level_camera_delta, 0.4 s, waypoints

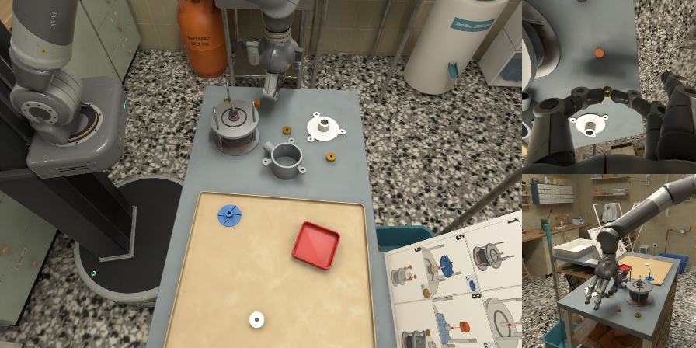R 33 635 688, 2 100 7, 35 -7 93, 9, tips 0 -20 158, 30 95 176, 0 12 160, -30 94 176. Camera 1563, -2 85 53, 100 2 0

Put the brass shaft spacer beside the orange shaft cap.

R501552500505490498491t500506497i500499500m500490495
